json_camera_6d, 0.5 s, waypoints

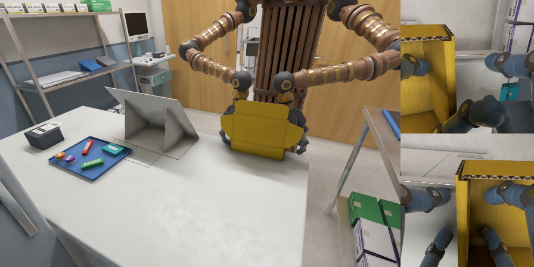R 171 27 962, 0 85 53, 37 49 -79, 66, tips 0 -43 179, 43 0 179, 0 43 179, -43 0 179. L 390 57 864, 28 87 40, 90 -39 21, 0, tips 0 45 178, 56 -24 180, -1 27 111, -45 0 179. Base. Camera 549, -4 -86 -52
{"right": {"position": [0.171, 0.027, 0.962], "rotation": [0.927, -0.200, 0.316, 0.374, 0.488, -0.788], "gripper": 0.066, "thumb": [0.000, -0.043, 0.179], "index": [0.043, 0.000, 0.179], "middle": [0.000, 0.043, 0.179], "ring": [-0.043, 0.000, 0.179]}, "left": {"position": [0.390, 0.057, 0.864], "rotation": [-0.340, -0.304, 0.890, 0.898, -0.387, 0.211], "gripper": 0.000, "thumb": [0.000, 0.045, 0.178], "index": [0.056, -0.024, 0.180], "middle": [-0.001, 0.027, 0.111], "ring": [-0.045, 0.000, 0.179]}, "base": [0.000, 0.000, 0.000]}

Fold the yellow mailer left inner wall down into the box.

{"right": {"position": [0.171, 0.029, 0.961], "rotation": [0.927, -0.202, 0.315, 0.374, 0.489, -0.788], "gripper": 0.086, "thumb": [0.000, -0.043, 0.179], "index": [0.043, 0.000, 0.180], "middle": [0.001, 0.059, 0.184], "ring": [-0.043, 0.000, 0.179]}, "left": {"position": [0.390, 0.059, 0.863], "rotation": [-0.340, -0.306, 0.889, 0.897, -0.388, 0.210], "gripper": 0.000, "thumb": [0.000, 0.045, 0.178], "index": [0.042, -0.013, 0.180], "middle": [0.000, 0.025, 0.113], "ring": [-0.045, 0.000, 0.179]}, "base": [0.000, 0.000, 0.002]}
